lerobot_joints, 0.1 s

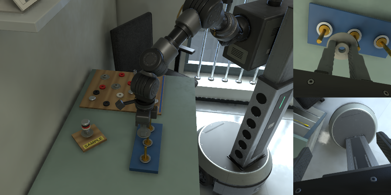R joints 140 -5 -93 112 -60 42 -142, 312 55 1075, 0 0 -100, 0 -100 0, 110. L joints 29 132 -111 81 -18 44 -66, -92 798 919, 1 0 -100, 78 -63 0, 23. Torso joints 636. Base. Camera -642 1152 1616, 64 -42 -64, -53 -85 2
{"right_j1.pos": 139.9, "right_j2.pos": -4.8, "right_j3.pos": -92.6, "right_j4.pos": 112.1, "right_j5.pos": -59.7, "right_j6.pos": 42.1, "right_j7.pos": -142.4, "right_grip.pos": 100, "left_j1.pos": 29.0, "left_j2.pos": 132.2, "left_j3.pos": -111.0, "left_j4.pos": 81.3, "left_j5.pos": -17.6, "left_j6.pos": 44.5, "left_j7.pos": -66.0, "left_grip.pos": 21, "t1.pos": 636.0, "forward.pos": 0.0, "left.pos": 0.0, "turn_left.pos": 0.0}

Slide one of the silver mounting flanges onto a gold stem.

{"right_j1.pos": 139.9, "right_j2.pos": -4.8, "right_j3.pos": -92.6, "right_j4.pos": 112.1, "right_j5.pos": -59.8, "right_j6.pos": 42.1, "right_j7.pos": -142.5, "right_grip.pos": 100, "left_j1.pos": 32.8, "left_j2.pos": 130.1, "left_j3.pos": -117.2, "left_j4.pos": 74.2, "left_j5.pos": -16.2, "left_j6.pos": 48.0, "left_j7.pos": -68.8, "left_grip.pos": 15, "t1.pos": 636.0, "forward.pos": 0.0, "left.pos": 0.0, "turn_left.pos": 0.0}
